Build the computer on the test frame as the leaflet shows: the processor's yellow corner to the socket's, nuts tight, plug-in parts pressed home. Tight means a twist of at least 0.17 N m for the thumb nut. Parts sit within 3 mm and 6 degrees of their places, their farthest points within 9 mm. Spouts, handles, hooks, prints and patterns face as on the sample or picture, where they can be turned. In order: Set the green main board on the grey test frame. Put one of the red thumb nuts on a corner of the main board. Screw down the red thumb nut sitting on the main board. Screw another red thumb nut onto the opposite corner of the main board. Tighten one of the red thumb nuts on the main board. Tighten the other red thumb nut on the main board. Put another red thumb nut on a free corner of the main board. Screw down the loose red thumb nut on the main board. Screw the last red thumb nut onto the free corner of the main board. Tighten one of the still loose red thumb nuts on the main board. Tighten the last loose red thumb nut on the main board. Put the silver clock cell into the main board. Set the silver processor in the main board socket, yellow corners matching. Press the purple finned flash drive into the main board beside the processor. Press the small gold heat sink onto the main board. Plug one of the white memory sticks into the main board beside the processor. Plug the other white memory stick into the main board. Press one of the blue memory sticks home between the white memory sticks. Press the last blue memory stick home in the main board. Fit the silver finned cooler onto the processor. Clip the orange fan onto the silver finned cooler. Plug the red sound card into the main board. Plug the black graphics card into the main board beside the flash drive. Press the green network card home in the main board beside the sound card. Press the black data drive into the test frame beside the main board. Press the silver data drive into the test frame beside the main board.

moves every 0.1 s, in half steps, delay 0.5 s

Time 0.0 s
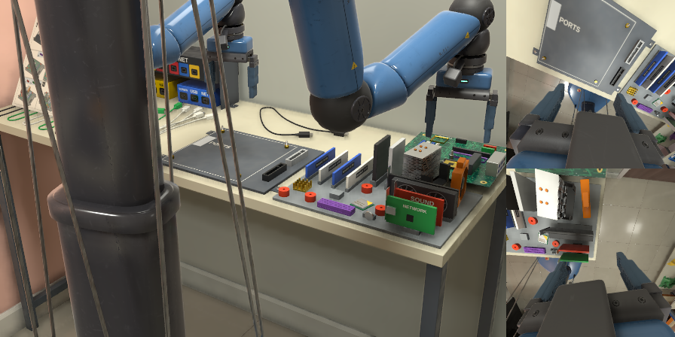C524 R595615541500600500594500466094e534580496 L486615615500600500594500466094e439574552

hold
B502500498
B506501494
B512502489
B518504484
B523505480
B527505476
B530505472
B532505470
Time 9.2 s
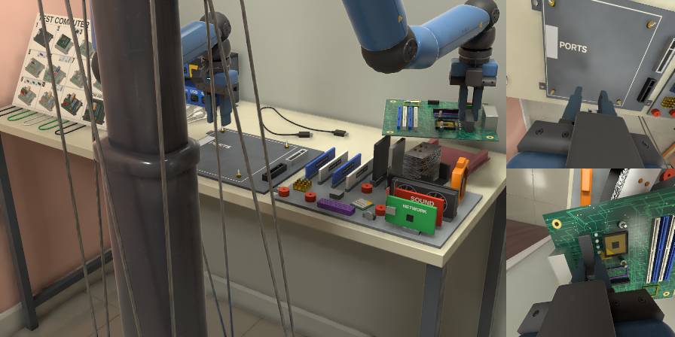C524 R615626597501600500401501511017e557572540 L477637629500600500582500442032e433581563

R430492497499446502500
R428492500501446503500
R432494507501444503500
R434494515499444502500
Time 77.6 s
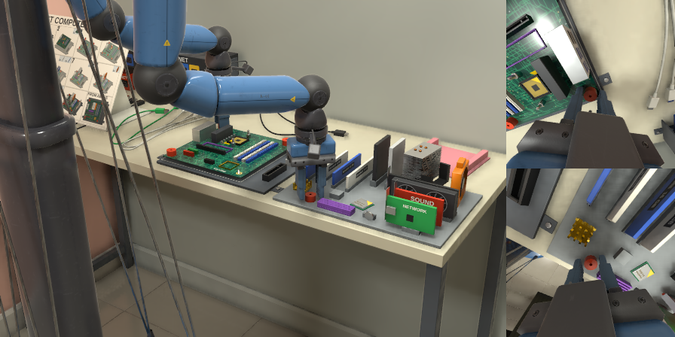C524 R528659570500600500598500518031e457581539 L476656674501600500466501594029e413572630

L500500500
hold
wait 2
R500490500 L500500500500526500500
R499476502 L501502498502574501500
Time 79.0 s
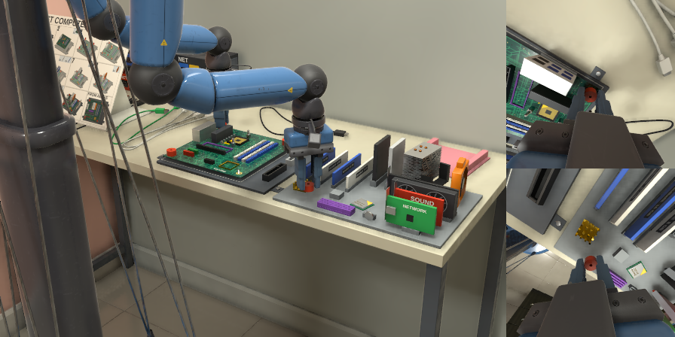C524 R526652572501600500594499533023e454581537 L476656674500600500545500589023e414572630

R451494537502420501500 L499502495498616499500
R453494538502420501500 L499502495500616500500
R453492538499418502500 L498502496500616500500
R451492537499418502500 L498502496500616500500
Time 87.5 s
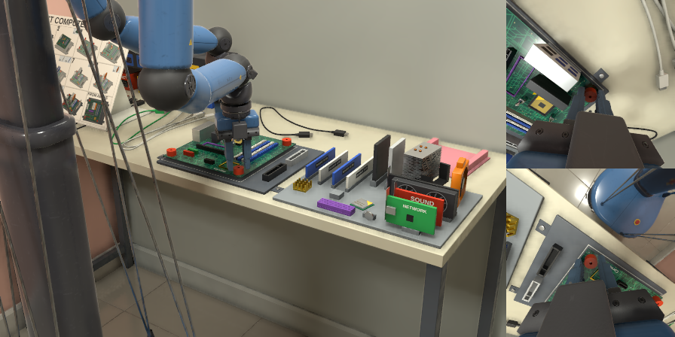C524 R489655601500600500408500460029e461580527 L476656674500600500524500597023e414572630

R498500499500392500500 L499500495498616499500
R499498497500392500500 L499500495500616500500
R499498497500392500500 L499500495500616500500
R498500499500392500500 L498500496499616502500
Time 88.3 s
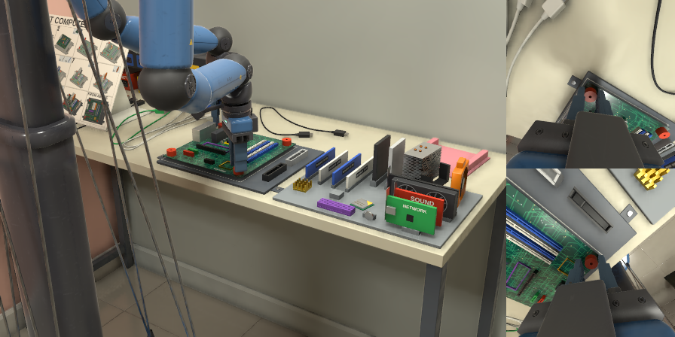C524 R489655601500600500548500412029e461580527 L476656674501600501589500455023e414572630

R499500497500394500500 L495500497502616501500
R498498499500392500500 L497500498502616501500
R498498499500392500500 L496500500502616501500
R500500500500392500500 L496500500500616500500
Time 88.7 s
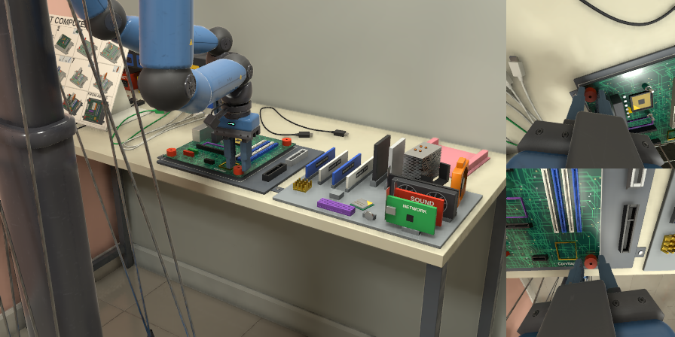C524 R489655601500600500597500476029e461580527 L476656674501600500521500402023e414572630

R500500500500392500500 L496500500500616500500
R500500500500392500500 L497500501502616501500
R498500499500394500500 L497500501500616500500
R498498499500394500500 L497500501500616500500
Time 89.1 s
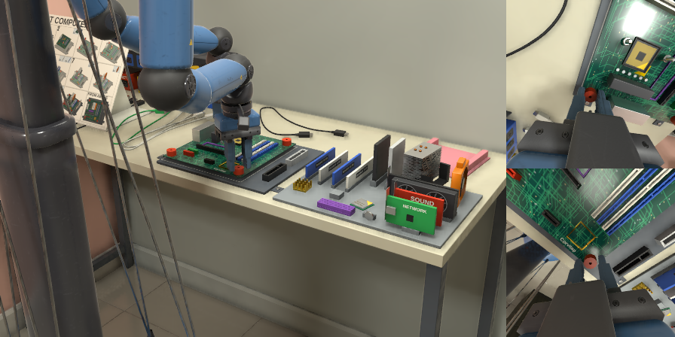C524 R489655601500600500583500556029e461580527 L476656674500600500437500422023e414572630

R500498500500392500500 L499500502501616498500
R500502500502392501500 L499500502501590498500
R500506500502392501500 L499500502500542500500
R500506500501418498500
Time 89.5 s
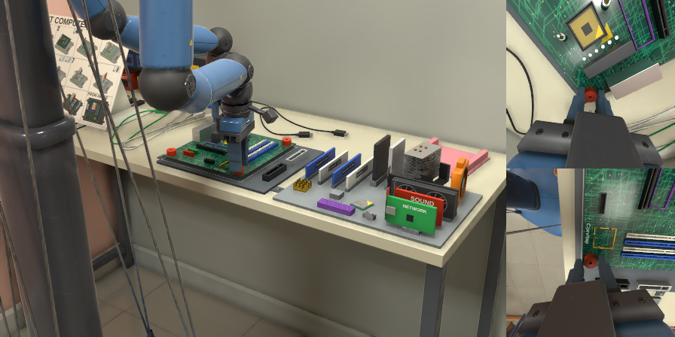C524 R489655601500600499515501599029e461580528 L476656673500600500400500501023e414572630

R499502502501462498500
R500500500500490500500
hold
hold
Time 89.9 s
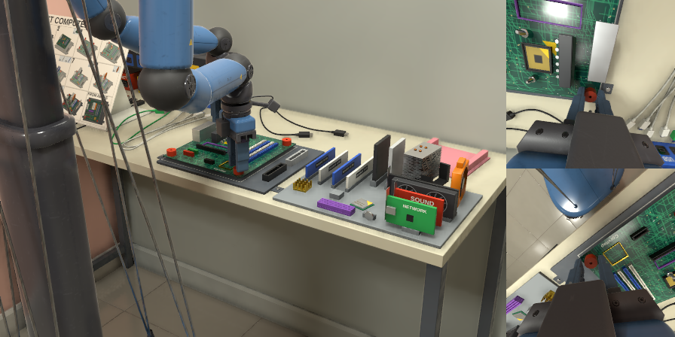C524 R489655600499600500437500578029e461580527 L476656674500600500426500568023e414572630

R499498502500502500487 L500500500501500498510
L500500500501500498506
R500500500500500500500
R500500500
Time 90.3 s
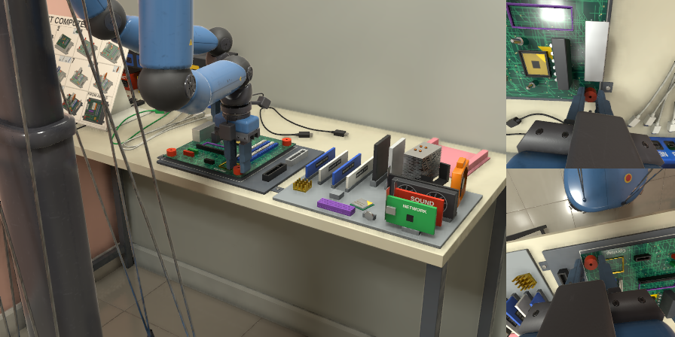C524 R489656600500600500418500557029e461580527 L476656674500600500427500568023e414572630

R500500500500526500500 L500498500498474499500
R500500500500574500500 L500494500498430499500
R500500500500606500500 L500494500500402500500
R500500500500614500500 L500496500499394502500
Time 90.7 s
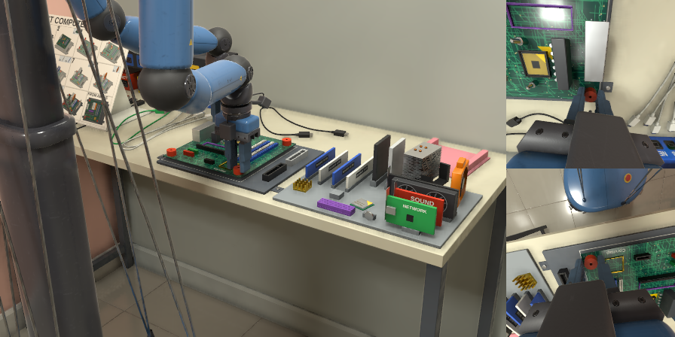C524 R489656601500600500418500558023e461580527 L476656674500600500427500569033e413572630

R500500500500616500500 L500498500499394502500
R500500500500616500500 L500500500500392500500
R500500500500616500500 L501500498500392500500
R499500502500616500500 L500500500500392500500
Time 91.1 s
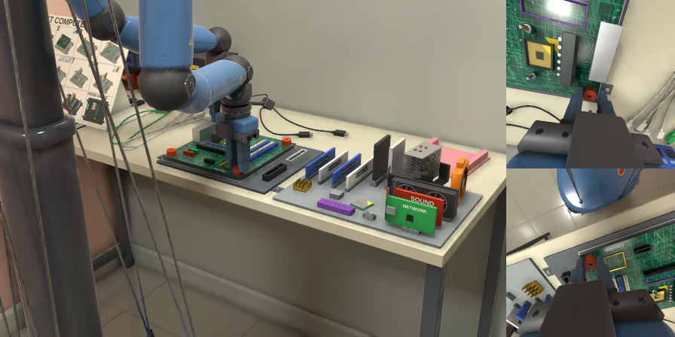C524 R489656601500600500445500584023e461580527 L476656674501600500408501539029e413572630

R499500502500616500500 L500500500500392500500
R499500502500616500500 L500500500500394500500
R499500502500616500500 L500498500500394500500
R499500502500616500500 L500500500500392500500
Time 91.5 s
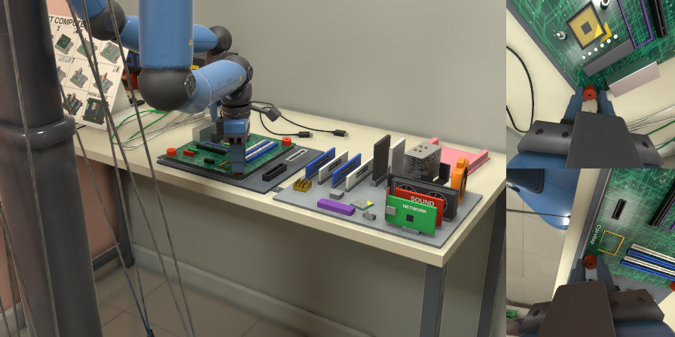C524 R489656600500600500531500595023e461580527 L476655674500600500409500458029e413572630

R499500502500616500500 L500500500500392500500
R499500502502616501500 L499500502500392500500
R500500500502616501500 L499500502500392500500
R500500500502616501500 L500500500498392499500
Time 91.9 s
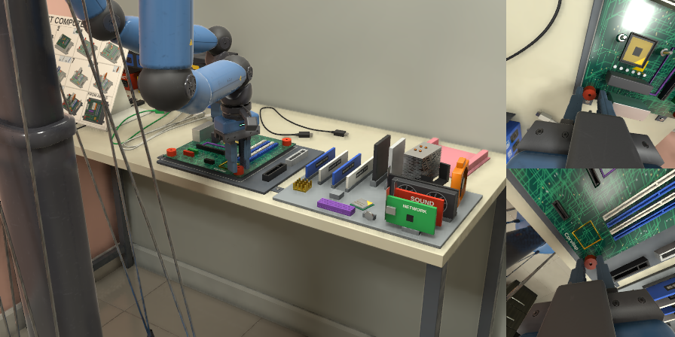C524 R489656600500600500594500535023e462580527 L476655674500600500469500405029e413572630

R500500500502616501500 L500498500498392499500
R500500500502616501500 L500498500500392500500
R500500500502616501500 L500500500500394500500
R500500500502616501500 L501500498500394500500
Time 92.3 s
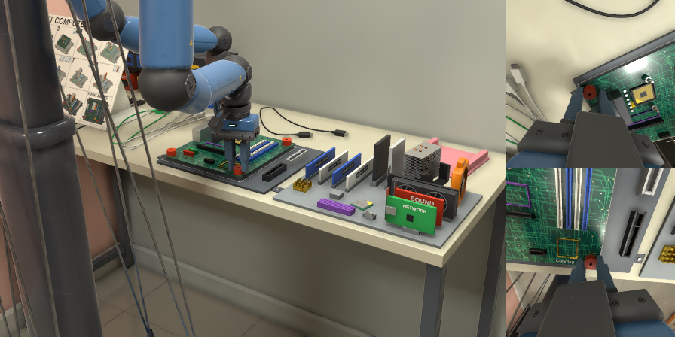C524 R489656600500600500586499449023e462580527 L476655674500600500550500413029e413572630

R500500500502616501500 L500500500500392500500
R500500500500616500500 L500500500500392500500
R500500500500616500500 L500498500500392500500
R500500500500616500500 L500498500500392500500
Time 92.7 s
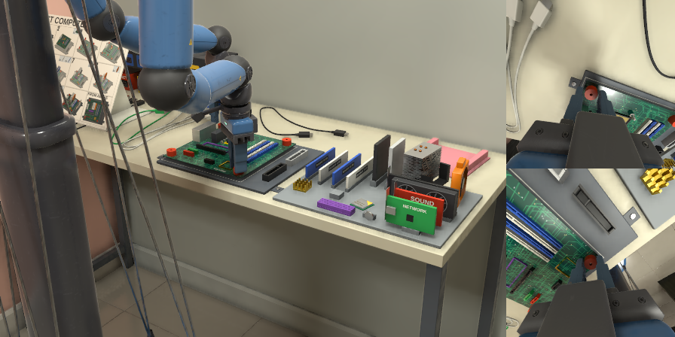C524 R488656600500600499514499401023e462580527 L476655674500600500598500478029e413572630

R500500500500616500500 L500500500500392500500
R500500500500616500500 L500500500500394500500
R500500500500588500500 L500502500500394500500
R500500500500540500500 L500504500500392500500
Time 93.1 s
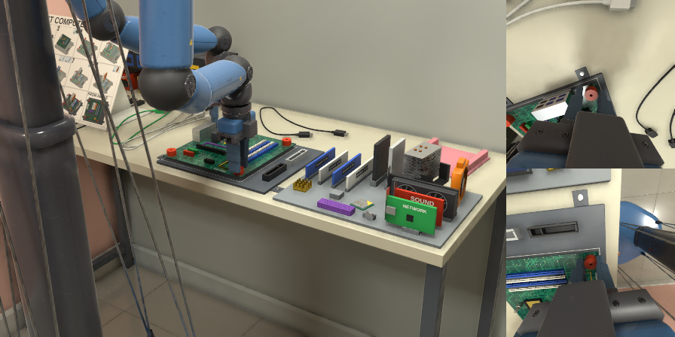C524 R489656601500600500432499427023e462580528 L476655674500600500582500557029e413572630

R500500500500510500500 L500504500500416500500
L500502500500462500500
hold
hold
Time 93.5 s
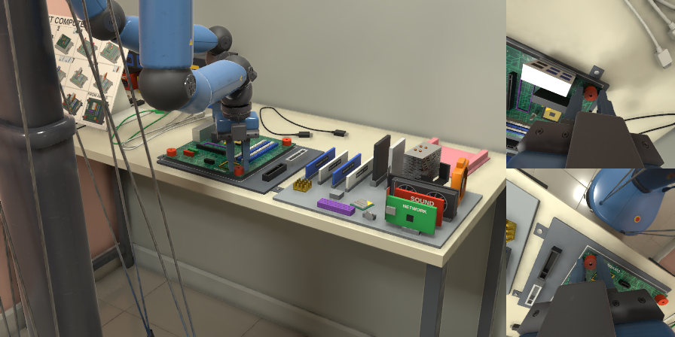C524 R489656601500600500400500505023e461580528 L476655674500600500513500599029e414572630

R500500500500500500510 L499500497500500500487
R500500500500500500506
L500500500
hold
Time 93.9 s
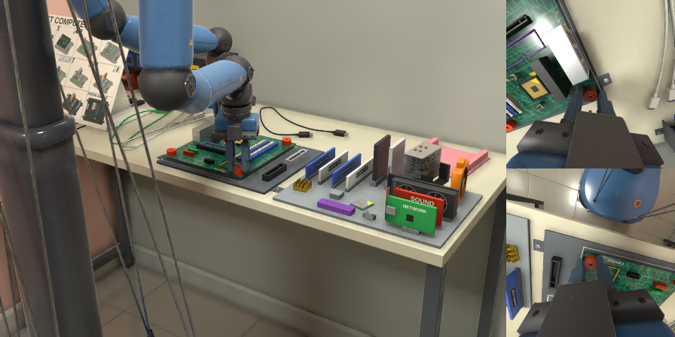C524 R489656601500600500401500515023e461580528 L476656674500600500465500594029e414572630

hold
hold
hold
hold
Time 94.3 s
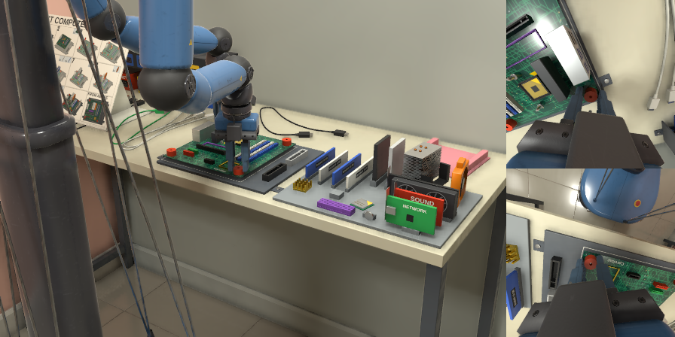C524 R489656601500600500401500515023e461580528 L476656674500600500465500594025e414572630

R500500500500492500500 L500500500500508500500
R500496500500454500500 L500500500500550500500
R500494500500414500500 L500500500500594500500
R500496500500396500500 L501500498500612500504
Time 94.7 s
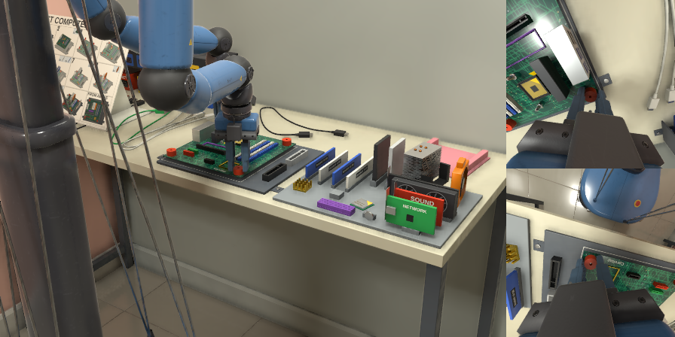C524 R489656601500600500401500515029e461580528 L476656674500600500465500594023e414572630

R499498497500392500500 L501500498500614500500
R499498497500392500500 L499500497500616500500
R500500500500394500500 L499500497500616500500
R500500500500392500500 L499500497500616500500
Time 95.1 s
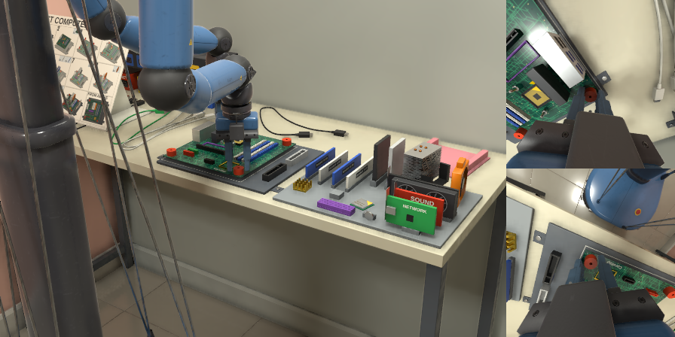C524 R489655601500600500402500480029e461580528 L476656674500600500503500600023e414572630

R501498498502392501500 L499500497500616500500
R501498498502394501500 L499500497500616500500
R498500499500392500500 L498500496500616500500
R498500499500392500500 L498500496500616500500
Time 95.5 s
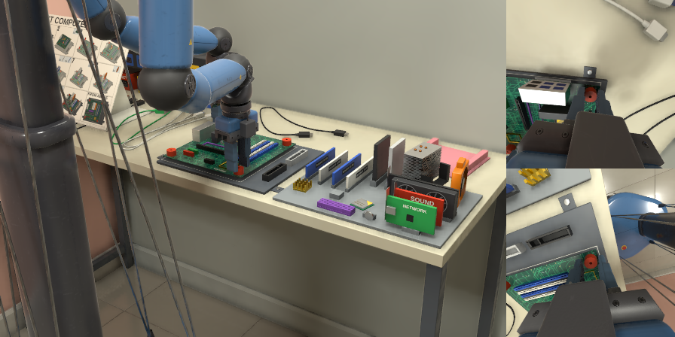C524 R489655601500600499448499414029e462580527 L476656674500600500579500561023e414572630

R500500500500394500500 L498500496499616502500
R500498500501392498500 L498500496499616502500
R498498499501392498500 L498500496500616500500
R498500499500392500500 L496500495500616500500
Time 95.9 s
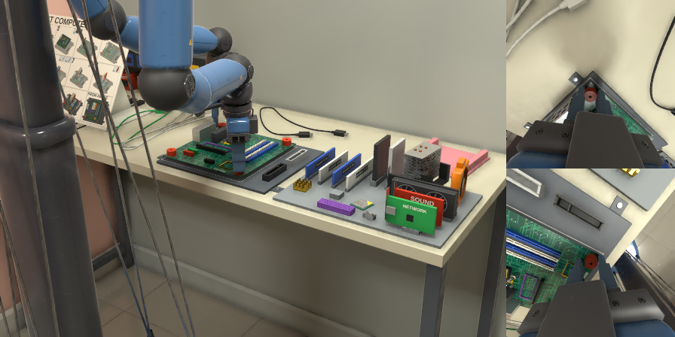C524 R489655601500600500529500404029e461580527 L476656674500600500597500476023e414572630

R500500500500392500500 L495500497500616500500
R500498500500392500500 L495500497501616503500
R499498497500392500500 L497500498502616501500
R498500499500394500500 L497500498500616500500
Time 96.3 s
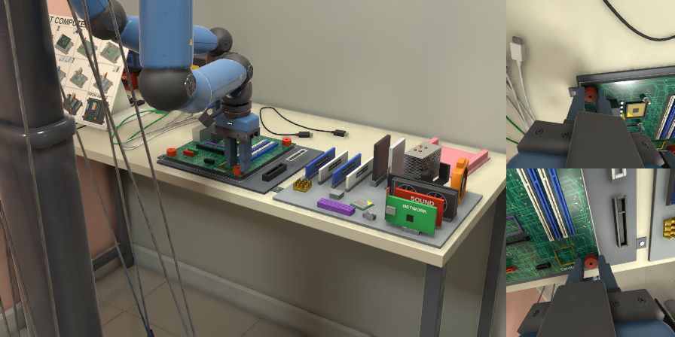C524 R489655601500600500590500456029e461580527 L476656674501600500542500409023e414572630

R498500499500394500500 L496500500500616500500
R500498500500392500500 L496500500502616501500
R500498500501392498500 L496500500502614501500
R500500500501392498500 L497500501500616500500
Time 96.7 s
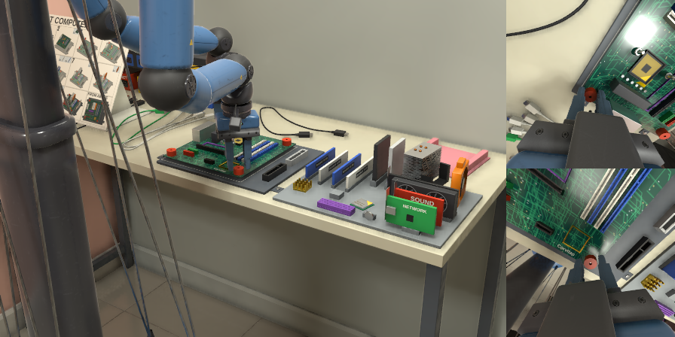C524 R489655601500600500593500537029e461580527 L476656674500600500456500410023e414572630

R498500499500392500500 L497500501500616500500
R500500500500394500500 L497500501500614500500
R500500500500394500500 L497500501500608500500
R500502500500392500500 L498500499500566500500
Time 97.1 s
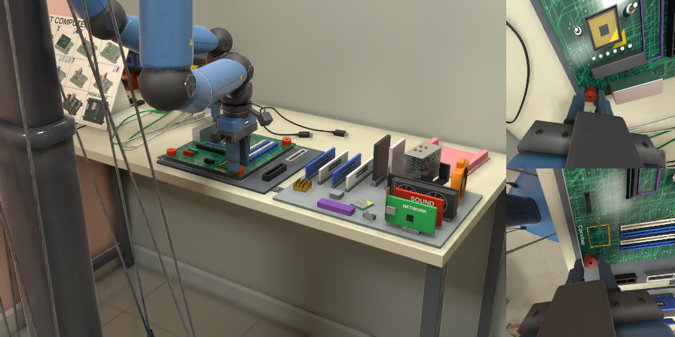C524 R489655601500600500535500594029e461580527 L476656674500600500402500478023e414572630

R499504502500400500500 L500500500500522500500
R499504502500438500500
hold
hold
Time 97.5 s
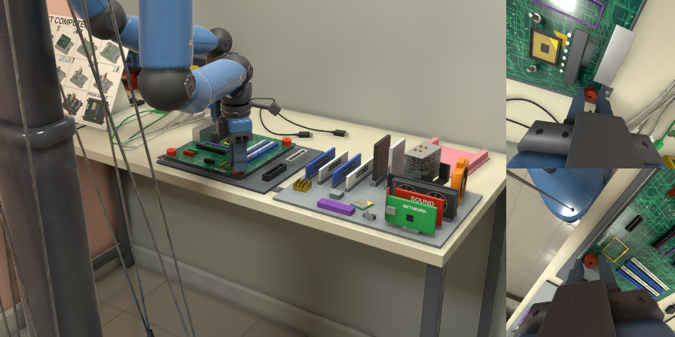C524 R489655600500600500455500589029e461580527 L476656674500600500420500561023e414572630

hold
R499500497500500500487 L500500500500500500510
L500500500500500500506
R500500500
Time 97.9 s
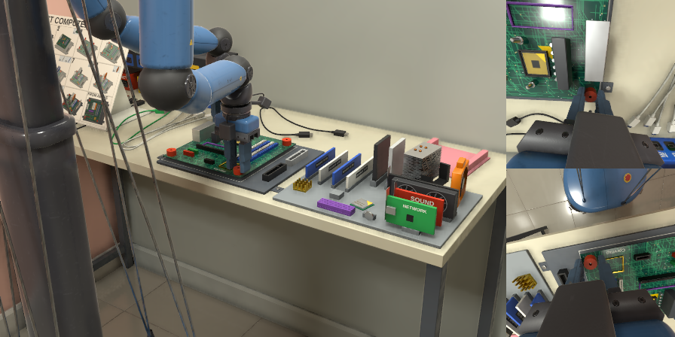C524 R489656601500600500418500558029e462580528 L476656674500600500427500568023e414572630

hold
hold
hold
R500498500500526500500 L500496500500474500500
R500498500500574500500 L500494500500426500500
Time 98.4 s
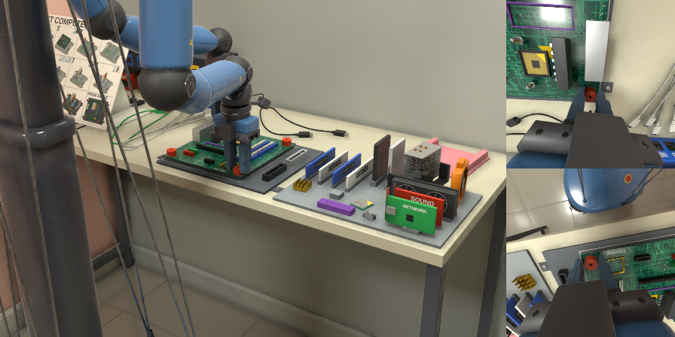C524 R489656600500600500418500558029e462580528 L476656674500600500427500568023e414572630

R500498500500606500500 L498494499500396500500
R500498500500614500500 L498496499500388500500
R500498500500616500500 L500500500500386500500
R500498500500616500500 L500500500500386500500
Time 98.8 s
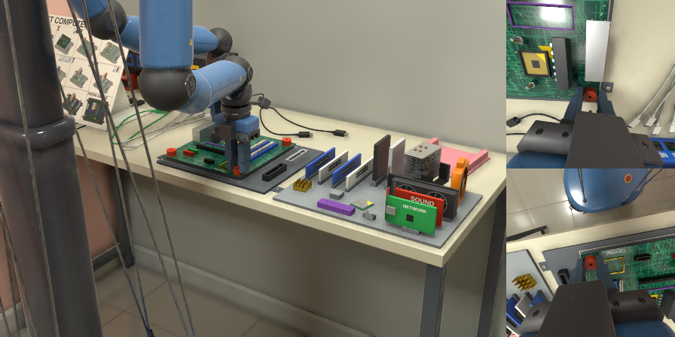C524 R489656600500600500420500560023e462580528 L476656674500600500425500566029e414572630

R500498500500616500500 L500498500500386500500
R500498500500616500500 L500500500500386500500
R500498500500616500500 L500500500500386500500
R500498500500616500500 L500498500500386500500
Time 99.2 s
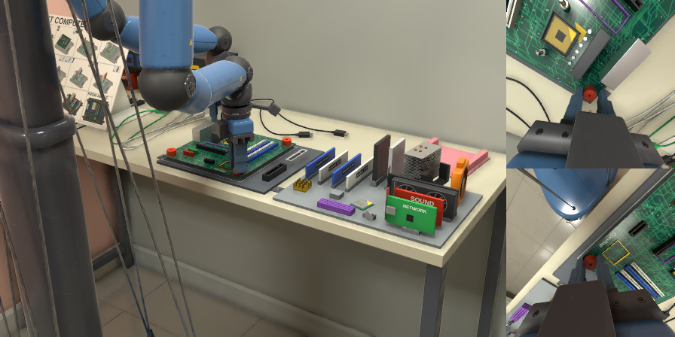C524 R489656601500600500487500599023e461580528 L476655674500600500400500494029e413572630

R500498500500616500500 L500500500500386500500
R500498500500616500500 L500504500500386500500
R500498500500616500500 L500506500500412500500
R500498500500616500500 L498504499500460500500
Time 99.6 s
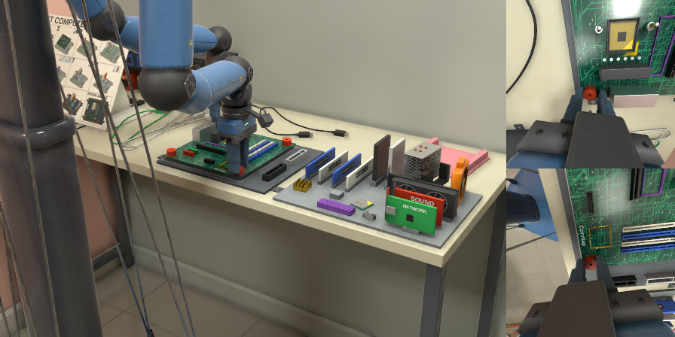C524 R489656601500600500569500572023e461580527 L476656674500600500441500419029e413572630

R500498500500616500500 L498500499500490500500
R500498500500616500500
R500498500500616500500
R500498500500616500500
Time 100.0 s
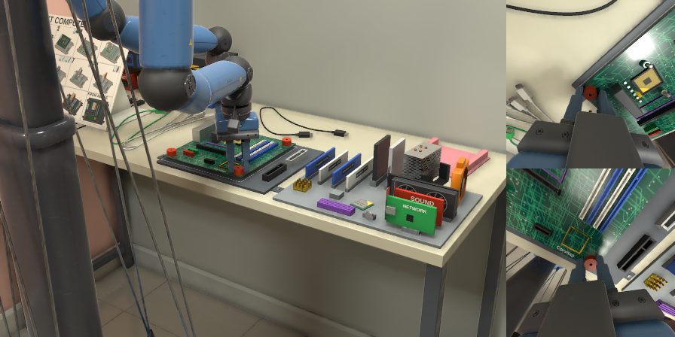C524 R489656601500600500600500492023e461580527 L476656674500600500522500402029e414572630

R500498500500616500500
R500498500500616500500
R500498500500616500500
R500498500500616500500
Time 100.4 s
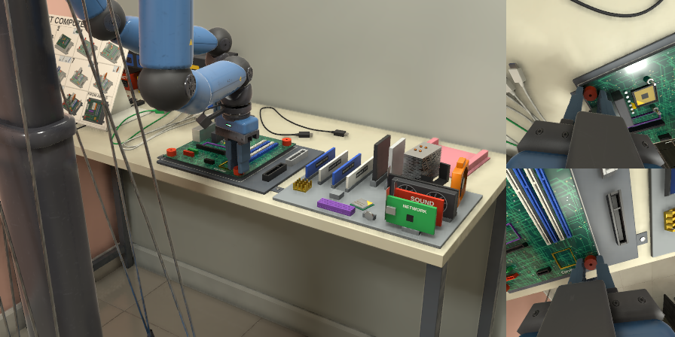C524 R489656601500600500556500417023e461580527 L476656674500600500532500405029e413572630

R500498500500616500500
R500498500500616500500
R500498500500616500500
R500498500500616500500
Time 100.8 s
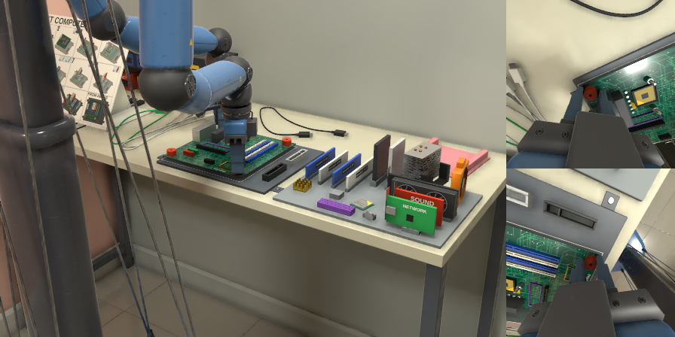C524 R489656601500600500470500404023e462580527 L476656674500600500532500405029e413572630

R500498500500588500500
R500498500500540500500
R500498500500510500500
hold
